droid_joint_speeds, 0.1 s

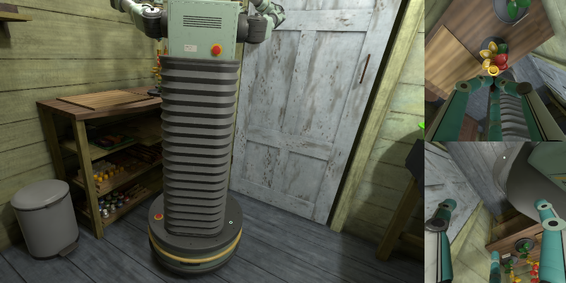R joints 103 27 -49 140 -98 139 162, 238 -138 1171, 0 0 -100, 0 100 0, 142, tips 0 -82 147, 71 41 147, -71 41 147. L joints 118 47 -99 84 -120 130 -47, 517 324 1164, 0 0 -100, 79 -61 0, 6, tips 0 7 147, 11 -6 146, -11 -6 146. Torso joints 382. Base. Camera -1017 -82 1117, 92 1 -39, 4 -100 6

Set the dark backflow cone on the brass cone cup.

[0.00, -0.01, 0.00, 0.00, 0.00, 0.00, 0.01, 0.00, 0.000, 0.000, 0.000, 0.000, 0.000, 0.000, 0.000, 0.000, 0.000, -0.05, -0.01, -0.03, 0.06, -0.05, -0.03, 0.06, 1.00, 0.000, 0.000, 0.000, 0.000, 0.000, 0.000, 0.000, 0.000, 0.000, 0.000, 0.000, 0.000, 0.00]
